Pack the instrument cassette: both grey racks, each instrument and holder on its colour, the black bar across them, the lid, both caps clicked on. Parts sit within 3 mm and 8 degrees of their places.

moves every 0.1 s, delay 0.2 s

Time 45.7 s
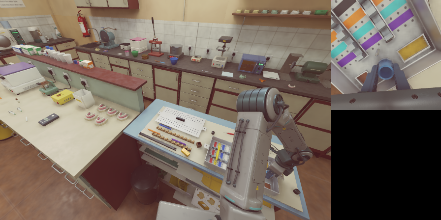C540 R636677323500600500585500552029e569560325

R500500500
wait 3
R500500500500500500510
R500500500500500500507
hold
hold
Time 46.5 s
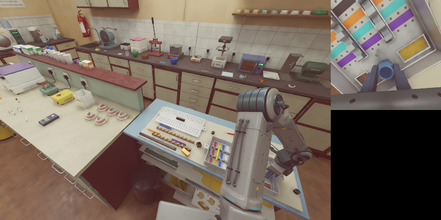C540 R636677324500600500585500552039e569561325

R500499500
R500493500
R500486500
R500480500
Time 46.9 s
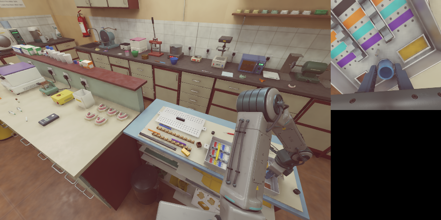C540 R636676324500600500585500552036e569560325

R501478501
R504483508500498500500
R509491516500496500500
R515495529500493500500
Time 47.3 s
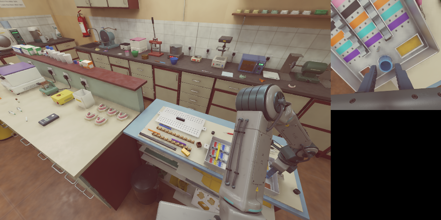C540 R637668325500600500585500553036e566556323

R520495539500491500483
R525495549500489500500e512523515
R529496556500487500500e517530517
R531500560501486500500e523535516
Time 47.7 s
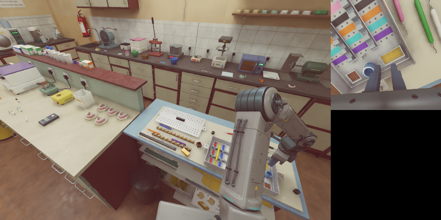C540 R645666339500600499578500563019e569562327

R531503558501486500500
R528508553501488500500
R524513546501489500500
R518514535501492500500
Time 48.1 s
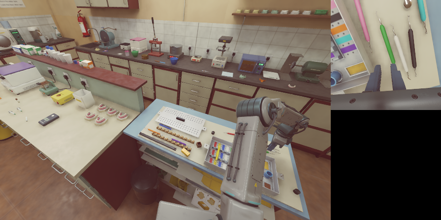C540 R657666362500600499565500576019e580577333

R513512524501494499500
R507507512
R503503504
hold
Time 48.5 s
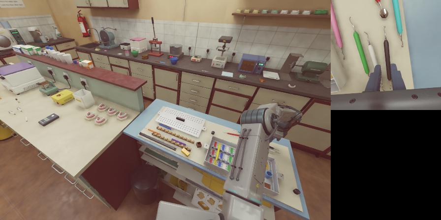C540 R662671373500600500558500582019e587588334

R500499500500500500500
hold
hold
R500507500
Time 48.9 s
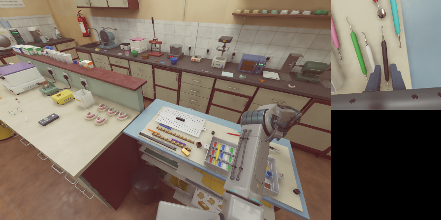C540 R663671373501600500558500582019e587588334

R500515500
R500520500
R500518499
R499513499
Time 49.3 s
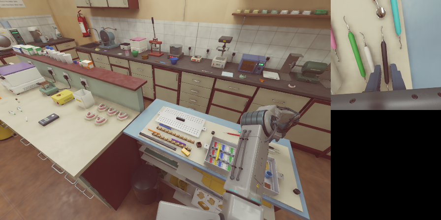C540 R663676373501600500558500582019e588591334

R499509500
hold
R500502500500500500481
hold
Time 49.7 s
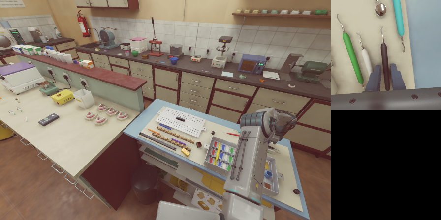C540 R662680373500600500558500582019e588593335

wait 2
R500499500
R500494500
R500486500
R500476500
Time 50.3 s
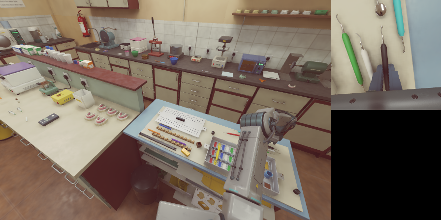C540 R662680373501600500558500582010e588592335

R499470500
R494473497500495500500
R488481493500489500500e485480499
R479489488500481500500
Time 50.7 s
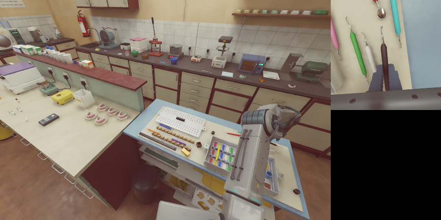C540 R662669372501600500556500583010e586586333

R471493483500475500500
R463494478500468500500
R458494475500463500500
R456495475499461500500
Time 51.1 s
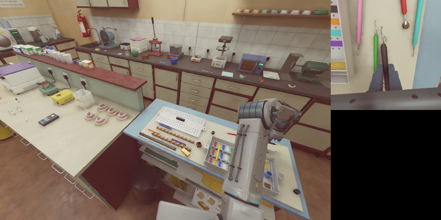C540 R651666366501600501526499597010e577573331

R456497474499460500500
R456500474499460500500
R456501474500460501500
R456503474499461501500
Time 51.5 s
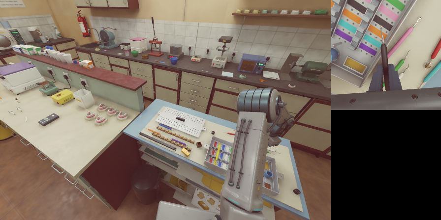C540 R633665356501600501471500596010e567557323

R457504475499461500500e485474477
R461505477500465500500e487479480
R466505480500469500500
R475509484500477500500
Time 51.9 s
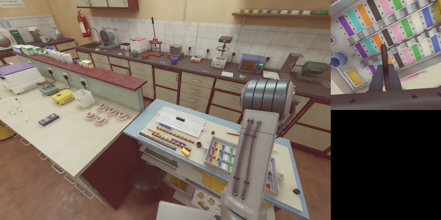C540 R616667346500600500427500568010e562546314

R483513490499484500500
R491515495499492501500
R497513498
hold
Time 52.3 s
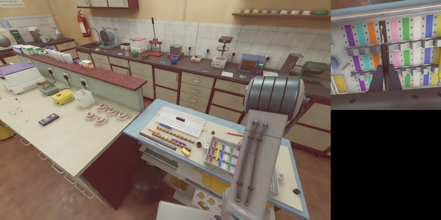C540 R608671341500600500412500548010e561544311

R500502500
hold
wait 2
R500505500
R500509499
